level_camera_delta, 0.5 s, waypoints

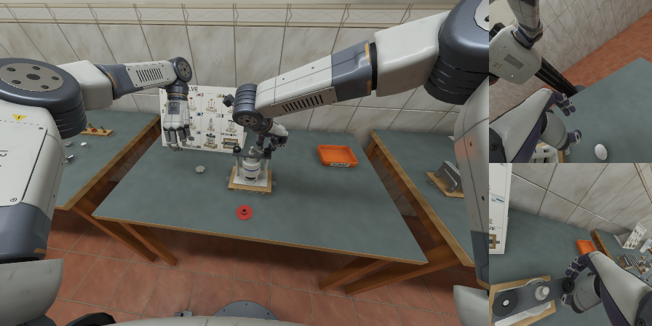R 78 361 429, 0 100 1, 75 -1 67, 34, tips 15 22 124, 24 71 125, 6 71 126, -10 41 66, -21 39 59. L -225 349 450, 0 100 -1, 0 1 100, 36, tips 15 -21 124, 23 -72 125, 6 -72 125, -10 -40 66, -21 -39 60. Base. Head 3 45. Camera 542, 0 70 71, 100 0 0

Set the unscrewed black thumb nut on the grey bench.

R500502498499625500490t500505500i500496500m500493500r500500499l500500499 L500500500500500500499t500500500i500500500m500499500r500500500l500500500 B500500500 E499500
